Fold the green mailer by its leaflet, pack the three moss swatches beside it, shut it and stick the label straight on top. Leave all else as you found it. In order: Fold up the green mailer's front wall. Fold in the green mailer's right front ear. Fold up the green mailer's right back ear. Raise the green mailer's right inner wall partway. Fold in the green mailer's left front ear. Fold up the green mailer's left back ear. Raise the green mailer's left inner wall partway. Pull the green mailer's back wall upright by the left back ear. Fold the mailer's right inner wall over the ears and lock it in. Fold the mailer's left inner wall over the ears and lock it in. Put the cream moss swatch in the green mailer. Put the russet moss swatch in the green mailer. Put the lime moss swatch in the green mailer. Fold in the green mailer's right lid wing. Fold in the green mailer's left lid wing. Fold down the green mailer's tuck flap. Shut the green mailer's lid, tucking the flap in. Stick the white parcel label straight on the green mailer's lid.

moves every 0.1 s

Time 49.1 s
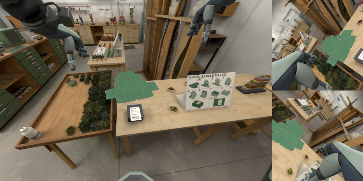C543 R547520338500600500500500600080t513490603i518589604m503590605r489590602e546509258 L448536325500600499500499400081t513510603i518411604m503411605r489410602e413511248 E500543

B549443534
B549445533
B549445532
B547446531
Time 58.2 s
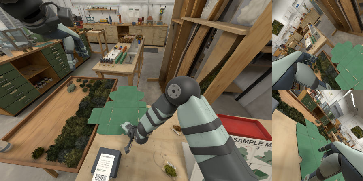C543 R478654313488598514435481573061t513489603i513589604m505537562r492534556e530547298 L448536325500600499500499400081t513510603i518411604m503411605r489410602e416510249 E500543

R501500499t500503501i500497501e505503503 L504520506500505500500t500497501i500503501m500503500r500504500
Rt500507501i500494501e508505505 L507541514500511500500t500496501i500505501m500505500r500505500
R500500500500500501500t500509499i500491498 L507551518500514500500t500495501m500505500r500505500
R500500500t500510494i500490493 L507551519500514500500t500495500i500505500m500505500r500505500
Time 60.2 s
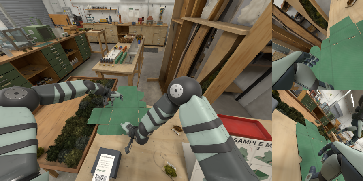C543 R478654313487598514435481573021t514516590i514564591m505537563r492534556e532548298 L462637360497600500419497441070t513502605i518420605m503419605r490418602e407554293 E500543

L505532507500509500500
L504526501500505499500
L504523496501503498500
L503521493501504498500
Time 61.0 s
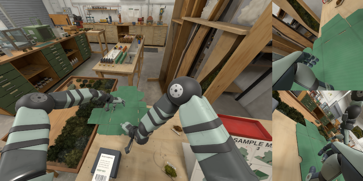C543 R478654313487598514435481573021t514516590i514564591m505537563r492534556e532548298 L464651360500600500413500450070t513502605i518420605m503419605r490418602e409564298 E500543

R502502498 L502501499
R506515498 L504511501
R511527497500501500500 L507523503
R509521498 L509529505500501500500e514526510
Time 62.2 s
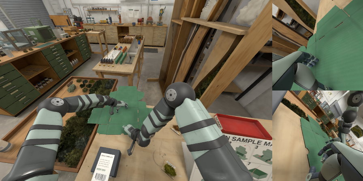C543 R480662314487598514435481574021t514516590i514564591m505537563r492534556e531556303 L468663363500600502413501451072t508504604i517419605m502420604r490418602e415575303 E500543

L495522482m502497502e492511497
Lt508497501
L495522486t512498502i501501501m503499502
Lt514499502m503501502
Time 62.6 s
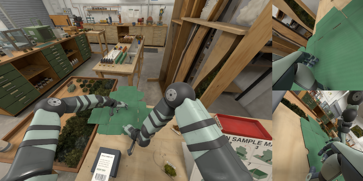C543 R481662313487598514435481574021t514516590i514564591m505537563r492534556e532556303 L468664361500600503413502451072t505502604i518419605m502416605r490418602e413575302 E500543

Lt516499501
Lt512498501m502501501
R500500501 L495523490t507490502i500505501m501504501
R500500502 Lt506482502i499510501m501506501
R499501502 Lt505479502i499511501m501507501
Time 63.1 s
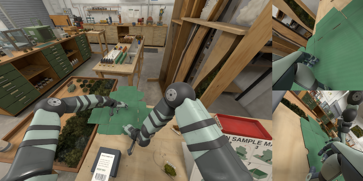C543 R481662314487598514435480574021t514516590i514564591m505537563r492534556e532556303 L468664361500600503413502451073t507503604i517420606m502415605r490418602e413575303 E500543

R499501502 Lt506478501i500512501
Lt506477501
hold
hold
R492511501e502516505
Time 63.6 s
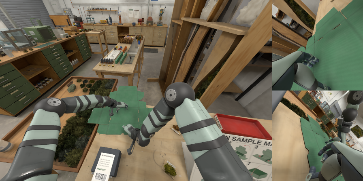C543 R480662314487598514435481574021t514516590i514564591m505537563r492534556e532556303 L468664361501600502413502451070t506501604i517421606m503416605r490418602e413575303 E500543

R486520502e502528508 Lt507480501
R489517504
R497506507
R500503513t500499501 Lt507483501i500507500m500505500
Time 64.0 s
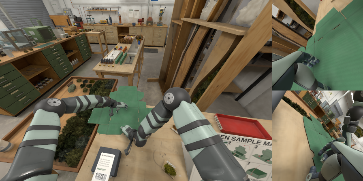C543 R476667315487598514435481574021t514516589i514564591m505537563r492534556e532563306 L468664361501600503413502451067t506500604i517423606m503418606r490418602e413575303 E500543

R501502518t500499502 Lt507485501i500506500m500504500
R501502515 Lt507488501i501503500
R501500511501500500500t498500502 Lt508492501i501501500m500502500
R501493510t496501501 Lt508495501i501499500m500501500
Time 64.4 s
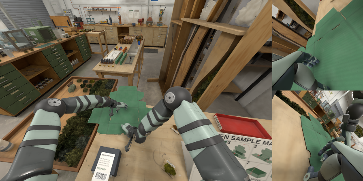C543 R476666319487598513435481574024t518513591i514564591m505537563r492534556e533563306 L468664362501600503413502451065t505500604i516424606m503420605r490418602e413575304 E500543

R501484510t494502500 Lt508496501i501498500
R501478513 Lt508497501i501497500
R502478515t492505498 Lt508498501
R502486513t492507497 Lt508499501i501497500
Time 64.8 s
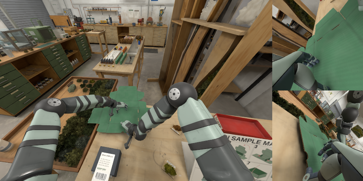C543 R477659322487598515435480574025t516512592i514564591m505537563r492534556e535556304 L468664361501600503413502451066t505500603i517424605m503420605r490418602e413575303 E500543

R500495504t495505498 Lt508500501i501497500m501500500
R499498487t501501500 Li501496500m500499500
R500500475t502499500
R500517476 L496523492t507499501
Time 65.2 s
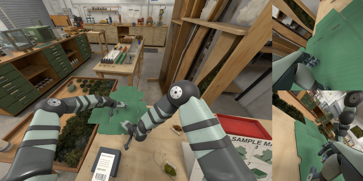C543 R477657317487598515435480574021t512516591i514564591m505537563r492534556e534554303 L468664361501600502413502451066t506501603i517425606m503420605r490418602e413575303 E500543

R500533486t501499500e494534508 Lt507500501
R500529497e504532509
R502514506e510517506
R501503514e507503502
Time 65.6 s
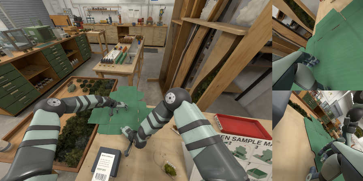C543 R476667314487598514435480574022t514516590i514564591m505537563r492534556e534565306 L468664361501600502413502451066t506501603i517425606m503420605r490418602e413575303 E500543

R501500520e507498501 Li501495500
R501491519
R501481515
R500474519
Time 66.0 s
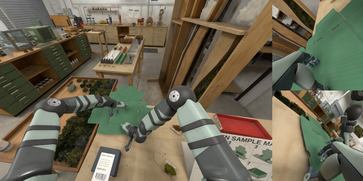C543 R477663319487598514435481574025t518512592i514564591m505537563r492534556e537561306 L468664361501600503413502451066t505500603i517424606m503420605r490418602e413575303 E500543

R500471525
R500472534t493506497e504473492
R501476542e505479493
R504486547t491507497e509491498
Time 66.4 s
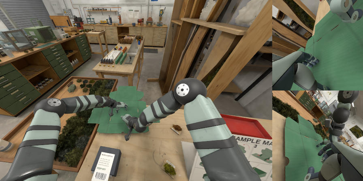C543 R477652330487598515435480574022t514515591i514564591m505537563r492534556e539551304 L468664361501600503413502451067t504500603i516423606m503420605r490418602e413575303 E500543

R509495540t499501500e512501502
R516501534e514506504
R520506528
R520510523t501499500
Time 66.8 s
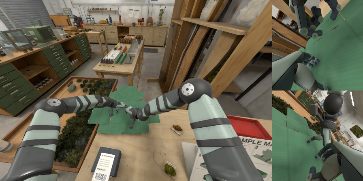C543 R482652344487598514435480573021t513516590i514564591m505537563r492534556e544553304 L468664361501600502413502451067t505501603i517423606m503420605r490418602e413575303 E500543

R518511518
R510508510
R503503504
hold
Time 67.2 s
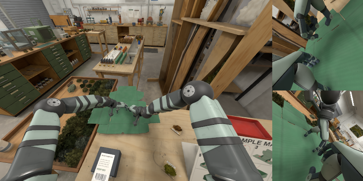C543 R487655348487598515435480573022t513515590i514564591m505537563r492534556e547556305 L468664361502600502413502451067t505501603i517423606m503420605r490418602e412575302 E500543

R500501501
hold
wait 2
R494500479
R488500457500499500500
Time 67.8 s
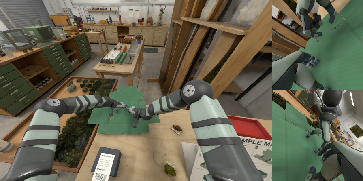C543 R485655342487598514435480573022t513515590i514564591m505537563r492534556e547555305 L468664361502600502413503451067t505501603i517424606m503420605r490418602e412575302 E500543

R485500447
R485501448500499500500
R487504452
R489509459500499500500
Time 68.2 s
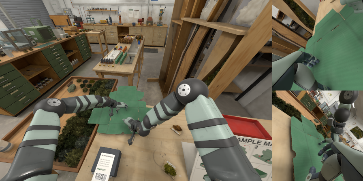C543 R480655321486598515434480573022t513515590i514564591m505537563r492534556e540552304 L468664361501600502413502451067t505501603i517423606m503420605r490418602e413575303 E500543

R492519469
R495524479
R498518489
hold
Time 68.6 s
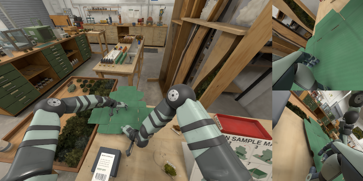C543 R478663313486598515434480572022t513515590i514564591m505537563r492534556e535559305 L468664361501600502413502451067t505501603i517423606m503420605r490418602e413575303 E500543

R501502501
hold
R500502502
R497508504501500501500
R494513507503501502500
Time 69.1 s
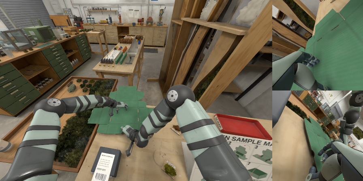C543 R477664314486598515434479572022t513515590i514564591m505537563r492534556e534561305 L468664361501600502413502451067t505501603i517423606m503420605r490418602e413575303 E500543

R495511513e500515503
R498505517501500501500e504506502
R501502517e504501501
R501501515e501498500
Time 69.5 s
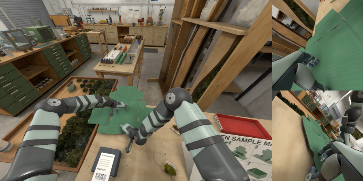C543 R476666319484597517435477572022t515515590i514563591m505537563r492534556e534564306 L468664361501600502413502451067t505501603i517423606m503420605r490418602e413575303 E500543

R501497513t499500501
R500493508i499500500
R500487506t498501500
R500483506
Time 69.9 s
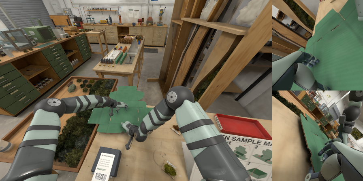C543 R476664322484597518435476572023t515514591i513564591m505537563r492534556e535561306 L468664361501600502413502451067t505501603i517423606m503420605r490418602e413575303 E500543

R500487506
hold
Rt498502499
hold
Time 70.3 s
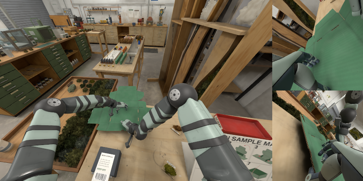C543 R476661323484597518435476572023t514514591i513564591m505537563r492534556e536559305 L468664361501600502413502451067t505501603i517423606m503420605r490418602e413575303 E500543

R500498503
R500492508497500498500t498503499
R500484516496500497500t498503498
R500478525497500498500
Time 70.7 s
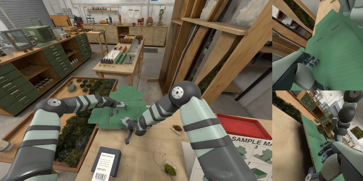C543 R476657326487598514434480573023t514514591i513564591m505537563r492534556e537556304 L468664361501600502413502451067t505501603i517423606m503420605r490418602e413575303 E500543

R501477532
R505483537t498503498
R509491539
R516500537500500499500t497503499
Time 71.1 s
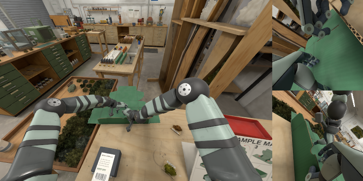C543 R478651340487598514434481573021t515516590i513564591m505537563r492534556e541551303 L468664361501600502413502451067t505501603i517423606m503420605r490418602e413575303 E500543

R521507532t497502499
R522511526t497502500
R519512521
R512509513
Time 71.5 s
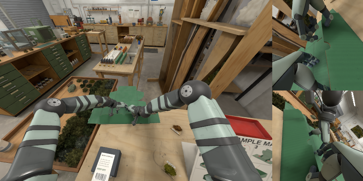C543 R485654349488598514434481573020t514517589i513564591m505537563r492534556e545555305 L468664361501600502413502451067t505501603i517423606m503420605r490418602e413575303 E500543

Rt497500500
Rt497500501
Rt496499501
hold
Rt496498501
R503501501t496496501i500501500
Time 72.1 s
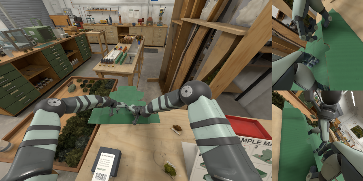C543 R486654349488598514434481573021t513517590i513564591m505537563r492534556e546556305 L468664361501600502413502451067t505501603i517423606m503420605r490418602e413575303 E500543

R504496492502500500500t494492502i499505500
R506491481505500499500t494488503i499508503e507488496
R506488474506500499500t495484507i499510507e506484494
R507489473506500499500t496481509i500508509e504485494
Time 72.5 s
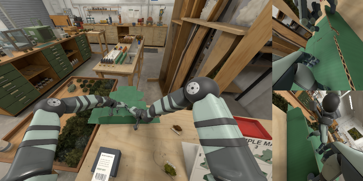C543 R488650341489597521434477571040t508502596i512574597m505537563r492534556e547551304 L468664361501600502413502451067t505501603i517423606m503420605r490418602e413575303 E500543

R510496474507500500500i500505506
R514503475509501500500t498493504i500504504
R518508478509501500500t505504501
R519508481509501500500t506508501
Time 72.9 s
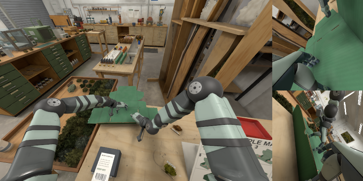C543 R494651331489594533435468569051t508494602i512579602m505537563r492534556e550550303 L468664361501600502413502451067t505501603i517423606m503420605r490418602e413575303 E500543

R520507486510501500500t506507500
R520506490510500501500e505527508
R519505495510500501500e509536510
R519504499510501500500e512543509
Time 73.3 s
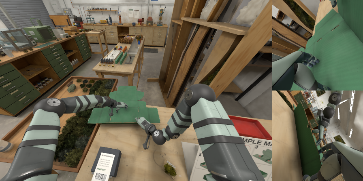C543 R503652327489588546436458564045t512500602i512579602m505537563r492534556e552560306 L468663361501600502413502451067t505501603i517423606m503420605r490418602e413575303 E500543

R517504501508501500500t499501500e511540506
R510502502505501500500t500500499
hold
Rt501500500
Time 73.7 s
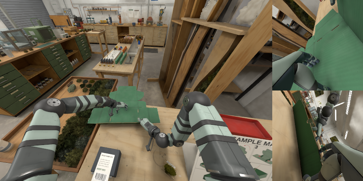C543 R506653328490585552437454562045t512500601i512579602m505537563r492534556e555571308 L468664361502600502413503451067t505501603i517423606m503420605r490418602e412575303 E500543

hold
hold
R500501501
hold
R499501501
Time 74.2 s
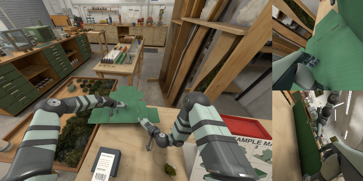C543 R506653328489585552437454562045t513500601i512579602m505537563r492534556e555572308 L468664361502600502413503451067t505501603i517423606m503420605r490418602e412575303 E500543

hold
hold
hold
R498499507496498500500
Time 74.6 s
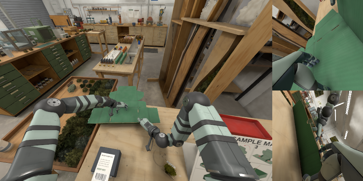C543 R506653328489585551436454562045t513500601i512579602m505537563r492534556e555572308 L468664361502600502413503451067t505501603i517423606m503420605r490418602e412575303 E500543

R498497513491496500500e491450492
R500496518488496499500e492446488
R501497519486496499500
R501497520485496498500
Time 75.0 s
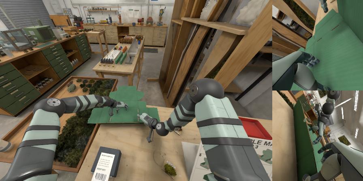C543 R505651334487593536432466564045t513500601i512579602m505537563r492534556e552553304 L468663361501600502413502451067t505501603i517423606m503420605r490418602e413575303 E500543

R501497520485496498500
R498496519488495498500t498500500
R493496518494492499500
R489496517498490499500t497501500
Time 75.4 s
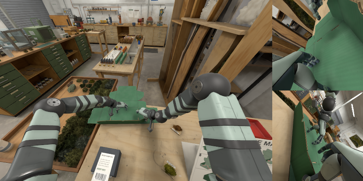C543 R504650341487597522425476561046t512499601i512579602m505537563r492534556e550546301 L468663361501600502413502451067t505501603i517423606m503420605r490418602e412575303 E500543

R488496516500489499500
R482496517500491499500t498502499
R472496518500494499500
R464497514
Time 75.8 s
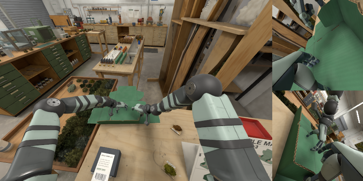C543 R494648347486597520418477552045t511500601i512579602m505537563r492534556e546547302 L468663361502600502413503451067t505501603i517423606m503420605r490418602e412575302 E500543

R460500505500499500500
R461504494500499500500
R466508485
R474510480t501501500
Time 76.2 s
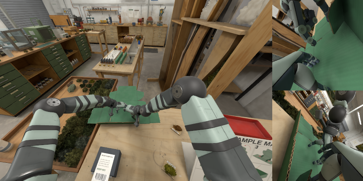C543 R480650344486597520417478552044t509501600i512579602m505537563r492534556e536549301 L468663361502600502413503451067t505501603i517423606m503420605r490418602e413575302 E500543

R483510479t502501500e491504500
R491507485e499503501
R497503493t502500500
R500501499t502500500
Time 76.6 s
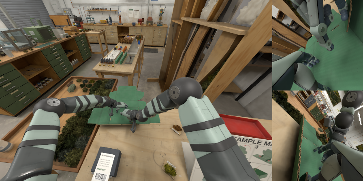C543 R476652338486597520417478552044t511501600i512579602m505537563r492534556e533550301 L468663361501600502413502451067t505501603i517423606m503420605r490418602e413575303 E500543

hold
Rt502499501
hold
Rt500500501
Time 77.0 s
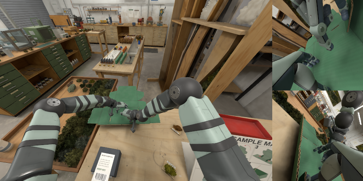C543 R476652338486597520417478552044t512501601i512579602m505537563r492534556e534550301 L468663361501600502413502451067t505501603i517423606m503420605r490418602e413575302 E500543

R501501501t499500500
hold
R501501502t499500499
hold
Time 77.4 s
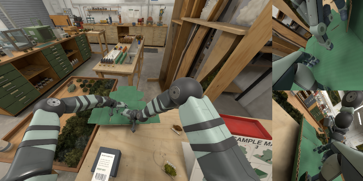C543 R477652338486597520417478552044t510501601i512579602m505537563r492534556e534550301 L468663361501600502413502451067t505501603i517423606m503420605r490418602e413575302 E500543

Rt499500500
Rt499500500
hold
R502499503
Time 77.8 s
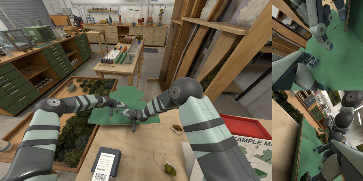C543 R477652338486597520417478552043t509502601i512579602m505537563r492534556e534550301 L468663361501600502413502451067t505501603i517423606m503420605r490418602e413575302 E500543

R511489514
R521479525
R524477526t502499501
R522481522t503499501
